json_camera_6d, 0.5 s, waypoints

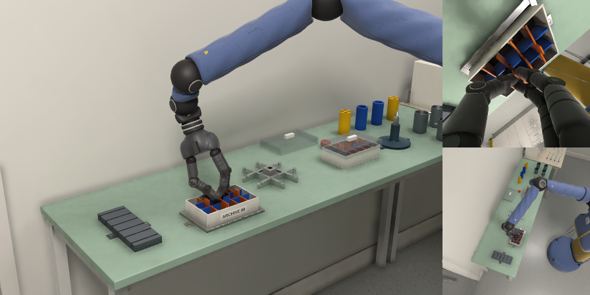R -15 123 1626, 33 94 8, 92 -31 -23, 0, tips 0 -9 176, 15 8 177, -15 6 177. Base. Camera 794, -1 -93 -37
{"arm": {"position": [-0.015, 0.123, 1.626], "rotation": [0.191, -0.148, 0.970, 0.924, -0.306, -0.229], "gripper": 0.000, "thumb": [0.000, -0.009, 0.176], "index": [0.015, 0.008, 0.177], "middle": [-0.015, 0.006, 0.177]}, "base": [0.000, 0.000, 0.000]}

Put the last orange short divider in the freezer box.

{"arm": {"position": [-0.016, 0.133, 1.630], "rotation": [0.191, -0.149, 0.970, 0.925, -0.304, -0.229], "gripper": 0.000, "thumb": [0.000, -0.005, 0.174], "index": [0.015, 0.004, 0.176], "middle": [-0.015, 0.004, 0.176]}, "base": [-0.001, 0.001, 0.000]}
